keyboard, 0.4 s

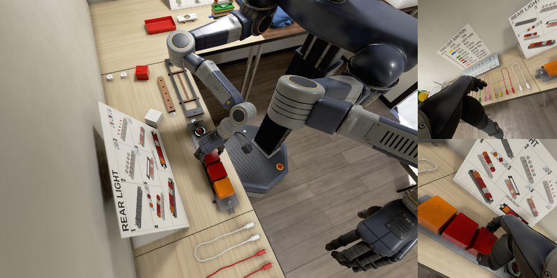R 38 738 340, 4 100 2, -93 5 -35, 52, tips 15 13 124, 23 81 125, 7 80 126, -10 43 56, -22 42 51. L 332 493 47, 0 100 0, 79 0 61, 96, tips 15 12 123, 21 -106 124, 4 -106 125, -13 -107 122, -28 -104 102. Base. Camera 792, 4 87 49, 100 -4 0

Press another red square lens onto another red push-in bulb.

R> d1 f4 k1 j2 x15 thumb 0 3 -1 index -1 -2 0 middle 0 -2 -1
